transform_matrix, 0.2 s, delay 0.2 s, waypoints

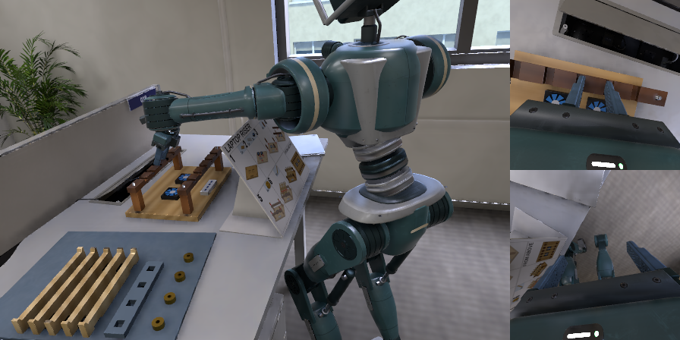R 326 -133 209, 0 0 -100, 0 -100 0, 110. L 532 469 116, 30 32 -90, 74 -68 0, 36. Base. Camera -681 700 605, 81 -40 -43, -48 -87 -9
right matrix: 1.000 0.000 0.000 0.326 0.000 -1.000 0.000 -0.133 0.000 0.000 -1.000 0.209; gripper: 0.110
left matrix: 0.607 0.737 0.297 0.532 0.665 -0.676 0.317 0.469 0.434 0.005 -0.901 0.116; gripper: 0.036
base: 0.000 0.000 0.000

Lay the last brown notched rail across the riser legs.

right matrix: 1.000 0.000 0.000 0.327 0.000 -1.000 0.000 -0.133 0.000 0.000 -1.000 0.209
left matrix: 0.607 0.736 0.300 0.531 0.665 -0.677 0.316 0.469 0.436 0.008 -0.900 0.114; gripper: 0.039
